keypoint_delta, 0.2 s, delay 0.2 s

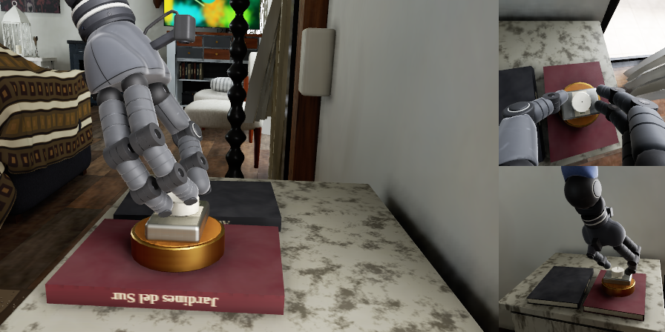R -63 142 444, 47 85 -22, -25 -11 -96, 48, tips 0 -36 176, 15 34 178, -15 34 178. Camera 238, 1 26 96, 100 -4 0

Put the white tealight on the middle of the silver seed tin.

R487446502506503529500497478t500487500i500513500m500513500
